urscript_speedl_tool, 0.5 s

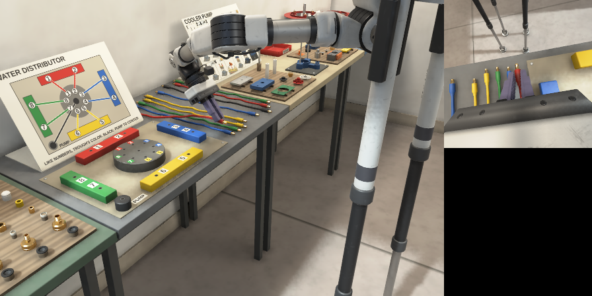R -22 572 1284, 52 77 -37, -54 -5 -84, 12. Base. Camera 641, -1 47 88, 100 2 0

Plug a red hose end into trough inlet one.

speedl(in_tool([0.055, -0.009, -0.087, -0.37, -0.58, -0.10]), a=5)
rq_move(255)
set_base([0.000, 0.000, 0.000])
